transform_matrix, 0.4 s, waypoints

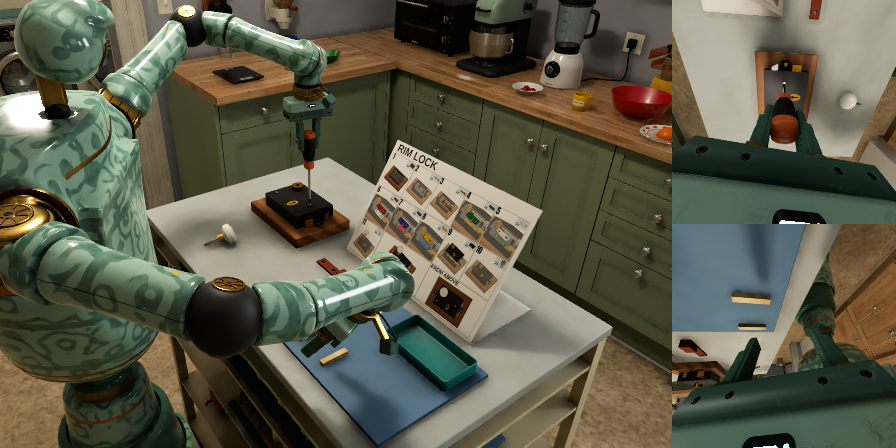R 461 -140 99, -47 34 -82, -58 -82 -1, 70. L 465 402 240, -1 -1 -100, -94 -35 1, 28. Base. Camera 421 -904 797, 7 85 -52, 100 -8 0
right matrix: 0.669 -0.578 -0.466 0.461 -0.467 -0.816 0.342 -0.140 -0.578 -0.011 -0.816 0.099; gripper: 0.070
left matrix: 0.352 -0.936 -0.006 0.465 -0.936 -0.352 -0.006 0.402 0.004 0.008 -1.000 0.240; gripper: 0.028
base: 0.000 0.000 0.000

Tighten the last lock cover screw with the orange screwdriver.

right matrix: 0.669 -0.578 -0.466 0.460 -0.467 -0.816 0.341 -0.140 -0.578 -0.011 -0.816 0.099
left matrix: 0.959 -0.284 -0.011 0.463 -0.284 -0.959 -0.009 0.402 -0.008 0.012 -1.000 0.240; gripper: 0.000
